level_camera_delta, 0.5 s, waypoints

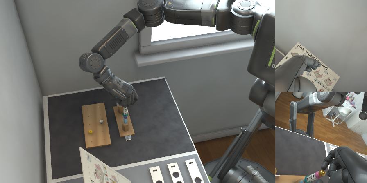R -55 929 863, 1 100 0, 97 -1 -24, 12, tips 17 28 106, 17 66 108, 7 43 74, -10 40 66, -22 39 59. L 225 702 392, -64 18 75, 76 -1 65, 96, tips 15 12 123, 21 -106 124, 4 -106 125, -13 -107 122, -28 -104 102. Base. Camera 1088, 0 71 71, 100 0 0

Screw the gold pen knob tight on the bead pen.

R502500501501422500501t500500500i500499500m500500500r500500500l500500500 L500500500499500500500 B500500500
